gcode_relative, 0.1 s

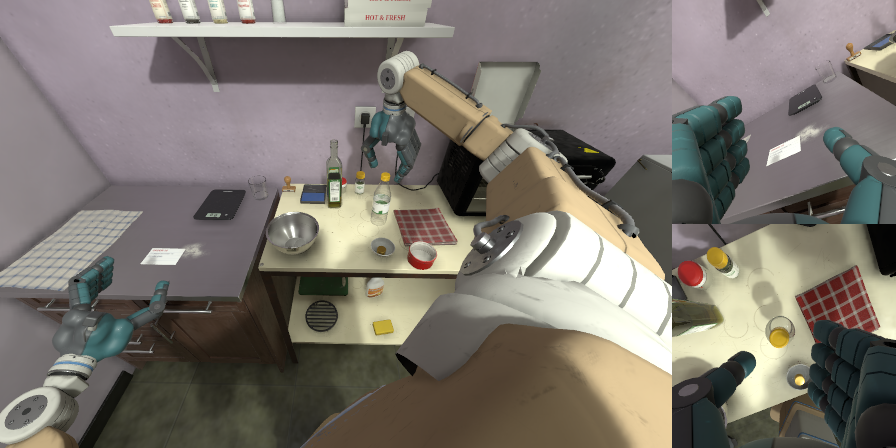R 460 -664 269, 8 -20 -98, -93 -37 0, 67, tips 0 -48 180, 43 44 184, 14 44 184, -14 44 184, -43 44 184. L 673 70 133, 77 -63 -4, -55 -64 -54, 95, tips 0 62 180, 43 -59 183, 14 -59 183, -14 -59 183, -43 -59 183. Camera 79 -62 641, 53 -51 -68, -69 -72 0

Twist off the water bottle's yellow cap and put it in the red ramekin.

T1 G91 G1 X1.7 Y-3.0 Z-5.3 A-0.2 B-0.2 C0.0 S66.1
T2 G91 G1 X0.0 Y0.0 Z0.0 A0.0 B0.0 C0.0 S95.3
